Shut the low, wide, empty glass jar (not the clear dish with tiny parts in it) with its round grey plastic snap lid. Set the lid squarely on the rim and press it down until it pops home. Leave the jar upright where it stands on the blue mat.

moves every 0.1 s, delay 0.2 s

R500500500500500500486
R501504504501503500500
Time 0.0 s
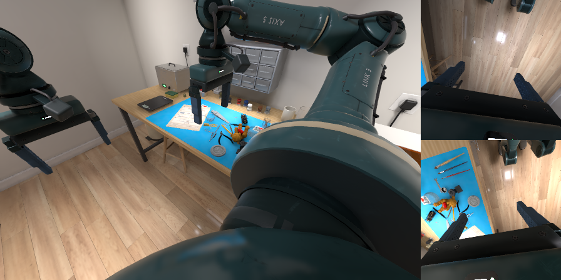C540 R500549340499600501437500422110e574508334 L421562310501600500437500423110e403517238

R502511511502508501500
R504521519503513502500
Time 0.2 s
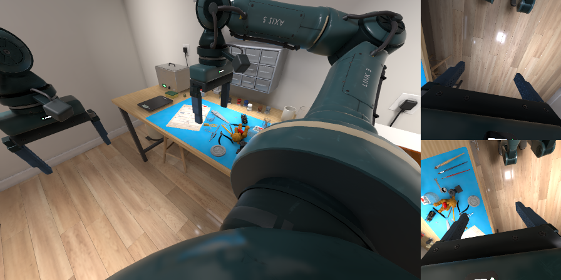C540 R500550341500600501436501423096e574509334 L421562310501600500437500423110e403517238

R505531525504516502500
R505537527505518502500
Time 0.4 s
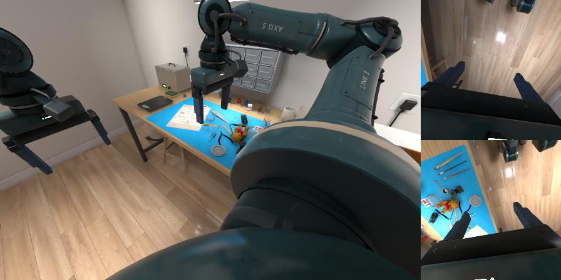C540 R501554345498600503429501430096e576513336 L421562310501600500437500423110e403517238

R505538526505519502500e505530505
R506539524505519501500e506517500
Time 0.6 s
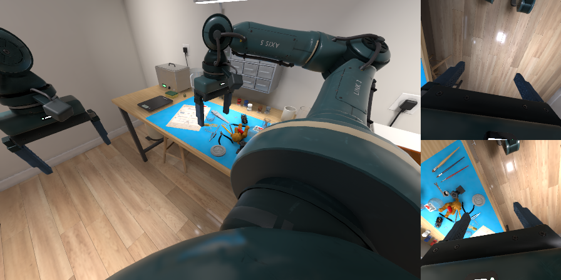C540 R502562351497600507420502440096e577521337 L421562310501600500437500423110e403517238

R506540523505518501500e505504497
R505540523505518502500e504499497
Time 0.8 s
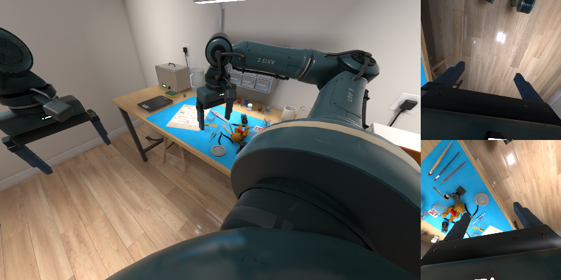C540 R503570356497599511412503452096e578525338 L421562310501600500437500423110e403517238

R506540524506519502500
R506541523506519502500
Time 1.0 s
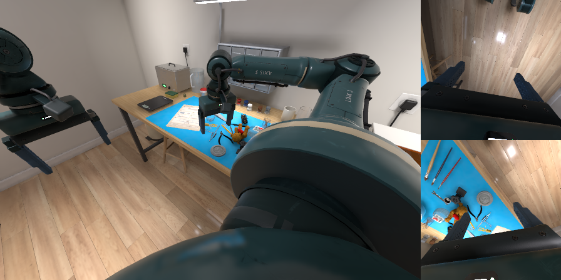C540 R504579361498599514407503464096e579525337 L421562310501600500437500423110e403517238

R506541522505519502500
R505536519505518502500
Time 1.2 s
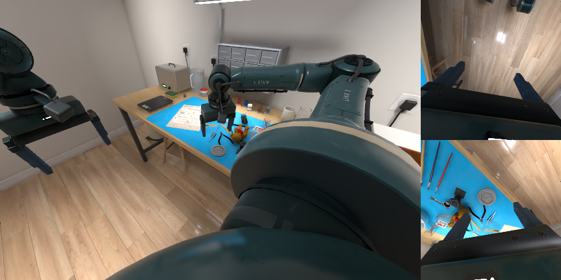C540 R506588366499598519403503478096e579526337 L421562310501600500437500423110e403517238

R504529516505517502500
R503521511504513502500
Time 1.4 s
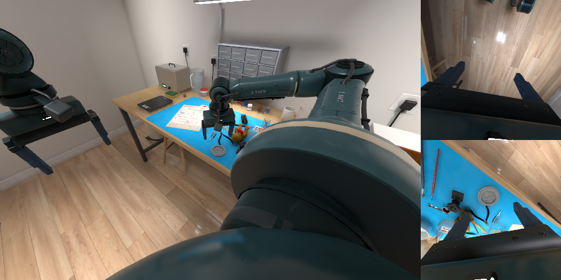C540 R507596371500598522400502491096e578529339 L421562310501600500437500423110e403517238

R502513508502509501500
R501507504501505500500
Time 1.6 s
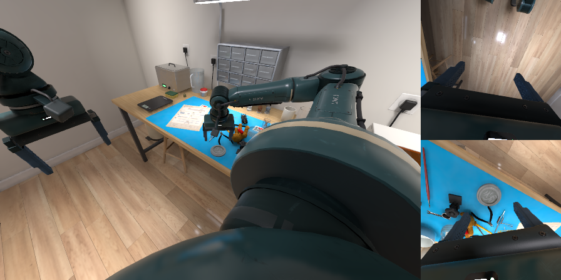C540 R507601373501597525400500502096e577532339 L421562310501600500437500423110e403517238

R500503502501502500500
hold
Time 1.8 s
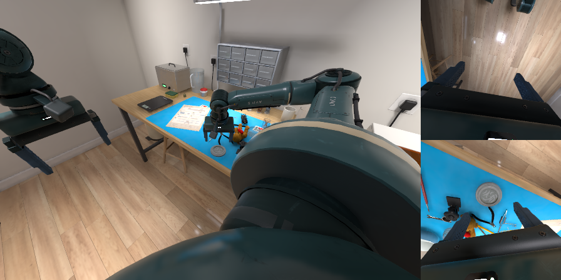C540 R508603374502597525400500506096e577534340 L421562310501600500437500423110e403517238

hold
hold
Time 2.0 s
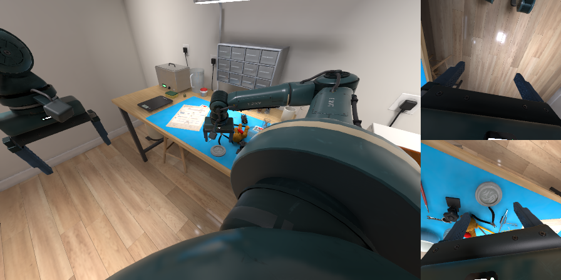C540 R508603374502597526400500507096e577534340 L421562310501600500437500423110e403517238

R501516500
R502531501
R502535501
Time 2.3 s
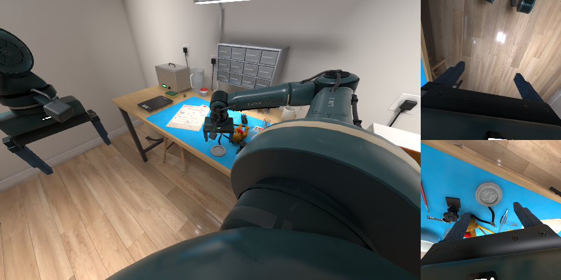C540 R508603375502597526400500507096e577535340 L421562310501600500437500423110e403517238

R501530500
R500521499
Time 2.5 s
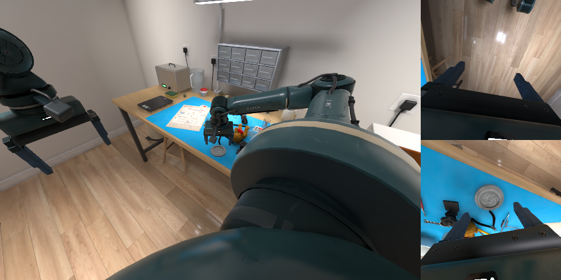C540 R508611375502597525400500507096e576539341 L421562310501600500437500423110e403517238

R500512499
R500505500
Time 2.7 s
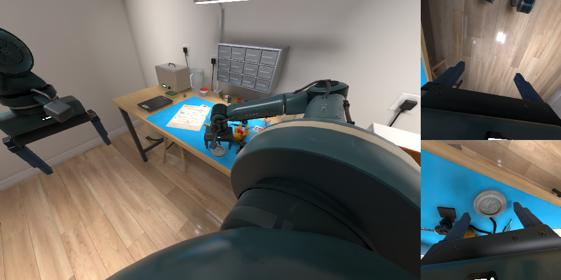C540 R508617375502597525400500507096e576542341 L421562310501600500437500423110e403517238

hold
hold
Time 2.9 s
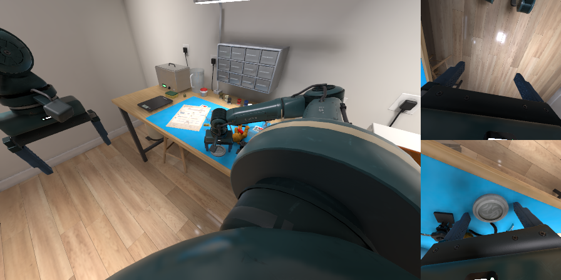C540 R508619375502597526400500507096e576543341 L421562310501600500437500423110e403517238

R500500500500500500469
hold
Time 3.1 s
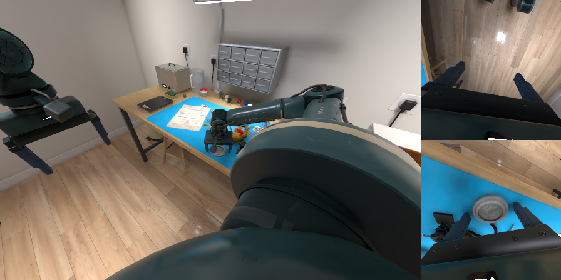C540 R508619375502597526400500507096e576542341 L421562310501600500437500423110e403517238

hold
hold
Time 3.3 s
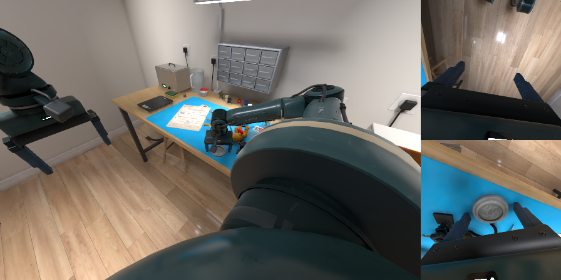C540 R508619375502597526400500507086e576542341 L421562310501600500437500423110e403517238

hold
hold
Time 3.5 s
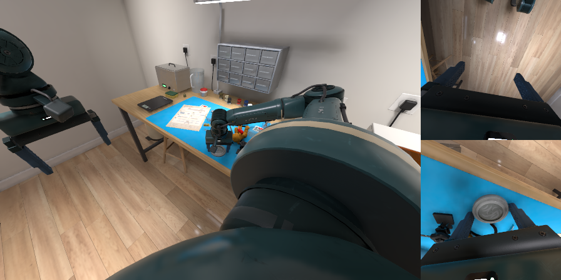C540 R508619375502597526400500507078e576542341 L421562310501600500437500423110e403517238

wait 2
R502489501500505500500
R506477503500511500500
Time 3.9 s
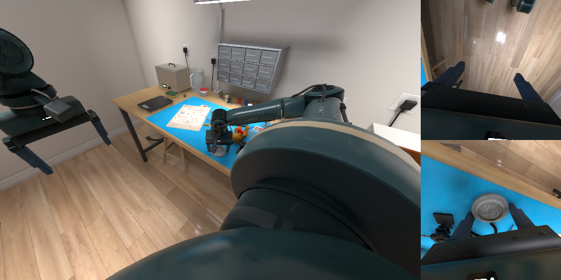C540 R508619375502597526400500507077e576542341 L421562310501600500437500423110e403517238

R514466510500515500500
R523461516500517500500
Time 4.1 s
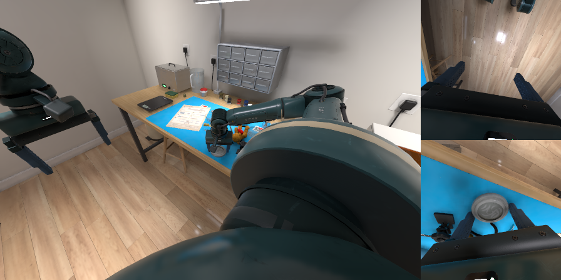C540 R509616375503597526401500512077e576539341 L421562310501600500437500423110e403517238

R533464521500519500500
R538471524500519499500
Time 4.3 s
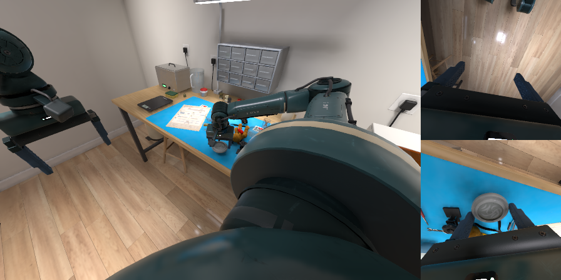C540 R513608377506597525403500523077e577530339 L421562310501600500437500423110e403517238

R541478527500519499500
R543483529500519500500
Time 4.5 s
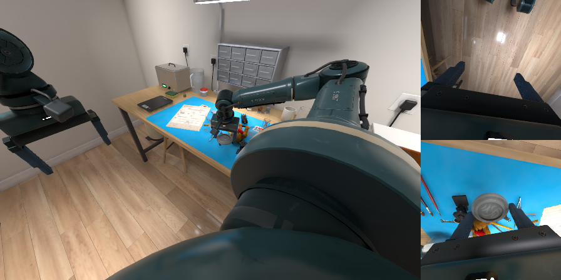C540 R520601382509597524407500537077e578521336 L421562310501600500437500423110e403517238

R545488529500518500500
R545491529500518499500
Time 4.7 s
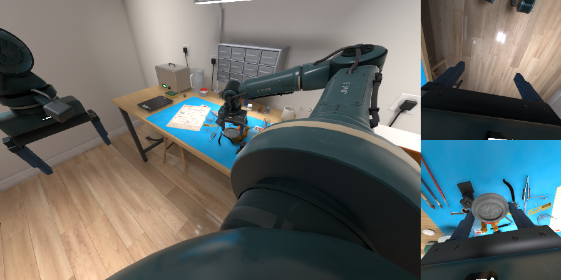C540 R529597388513597522413500550077e579517334 L421562310501600500437500423110e403517238

R546495530500519499500
R544499529500519499500
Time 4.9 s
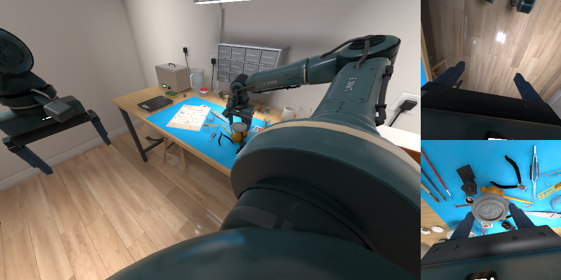C540 R539594394515597520421500561077e580515333 L421562310501600500437500423110e403517238

R538502524501517499500
R529504518501515499500
